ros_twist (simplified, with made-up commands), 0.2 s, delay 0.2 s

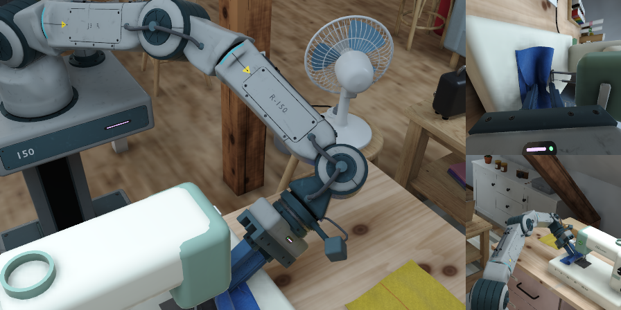R 693 105 857, -1 -85 -53, -2 -53 85, 23. Camera 1074 -101 1428, -67 39 -62, 51 86 -1

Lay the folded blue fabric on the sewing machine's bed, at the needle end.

twist: {linear: {x: -0.001, y: 0.064, z: 0.053}, angular: {x: 0.00, y: 0.00, z: 0.00}}
gripper: {position: 0.037}
